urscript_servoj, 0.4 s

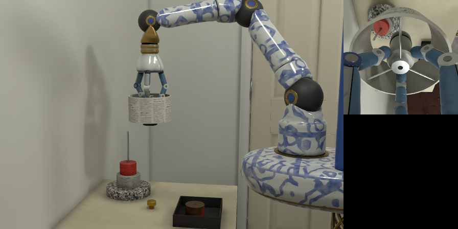R joints 39 37 66 85 -34 79 -133, 543 30 323, 0 1 -100, -95 31 0, 37, tips 0 -26 146, 22 13 146, -25 15 146. Torso joints 566. Base. Camera -10 1356 489, 33 -93 -15, -94 -34 0
servoj([0.6757, 0.6540, 1.1452, 1.4903, -0.5931, 1.3819, -2.3266])
rq_move(188)
set_thumb([0.000, -0.026, 0.146])
set_index([0.022, 0.013, 0.146])
set_middle([-0.025, 0.015, 0.146])
set_torso([0.566])
set_base([0.000, 0.000, 0.0000])

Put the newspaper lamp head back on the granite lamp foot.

servoj([0.4223, 0.8146, 1.0391, 1.1330, -0.6788, 1.5303, -2.3544])
rq_move(214)
set_thumb([0.000, -0.005, 0.137])
set_index([-0.004, 0.000, 0.132])
set_middle([0.002, -0.001, 0.131])
set_base([0.000, 0.000, 0.0001])
